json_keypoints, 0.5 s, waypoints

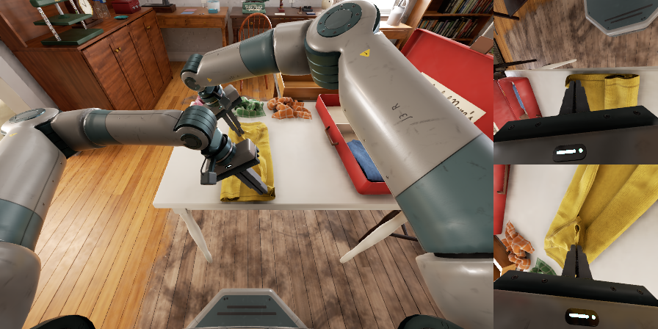R 687 28 41, 20 -40 -90, -40 80 -44, 3. L 437 -42 32, 0 -56 -83, 0 83 -56, 3. Base. Head 0 48. Camera 134 2 476, 67 0 -75, 0 -100 0
{"right": {"points": [663.0, 75.3, 148.9, 691.5, 18.7, 46.3, 682.3, 37.0, 36.2]}, "left": {"points": [437.7, 24.9, 131.1, 437.3, -32.7, 25.2, 437.3, -51.7, 38.0]}, "base": [0.0, 0.0, 0.000], "head": [-0.001, 0.838]}

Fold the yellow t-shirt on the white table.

{"right": {"points": [660.9, 77.8, 142.8, 691.7, 19.9, 41.4, 681.1, 39.9, 30.0]}, "left": {"points": [437.8, 27.6, 127.1, 437.3, -30.8, 21.5, 437.4, -51.8, 36.2]}}
